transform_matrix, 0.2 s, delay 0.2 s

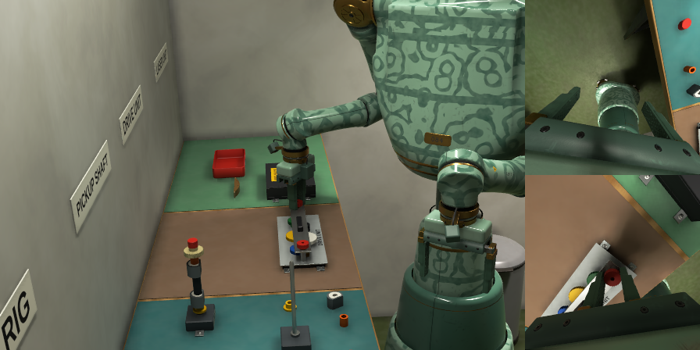R 121 -381 61, 0 0 -100, -100 4 0, 27. L 388 136 125, 0 0 -100, 0 -100 0, 110. Base. Camera 1496 508 808, -75 -54 -38, -57 82 -6
right matrix: -0.037 -0.999 0.002 0.121 -0.999 0.037 0.000 -0.381 0.000 -0.002 -1.000 0.061; gripper: 0.027
left matrix: 1.000 0.000 0.000 0.388 0.000 -1.000 0.001 0.136 0.000 -0.001 -1.000 0.125; gripper: 0.110
base: 0.000 0.000 0.000

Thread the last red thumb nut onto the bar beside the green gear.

right matrix: 0.578 -0.816 0.007 0.121 -0.816 -0.578 0.012 -0.379 -0.005 -0.013 -1.000 0.061; gripper: 0.042
left matrix: 1.000 0.000 0.000 0.388 0.000 -1.000 0.000 0.136 0.000 0.000 -1.000 0.125
